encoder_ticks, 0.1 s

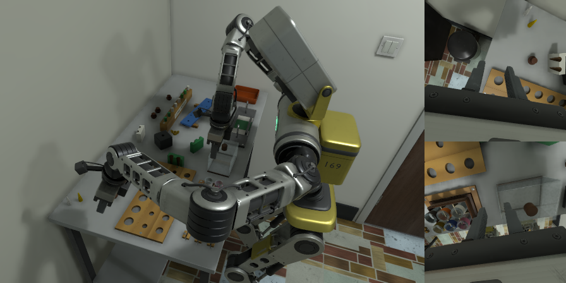R joints 129 10 -116 120 -64 59 98, 299 -4 118, 5 0 -100, -5 -100 0, 32. L joints 118 52 -122 92 -89 64 43, 554 314 132, 37 3 -93, 9 -100 0, 37. Torso joints 385. Base. Camera 179 792 833, 13 -76 -64, -97 -22 6
3516,2160,732,3419,1316,2717,3162,32,3385,2645,660,3093,1038,2771,2538,37,385,0,0,2048

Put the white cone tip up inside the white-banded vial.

3546,2281,678,3470,1288,2725,3083,32,3312,2542,664,2983,987,2680,2602,37,386,0,0,2048
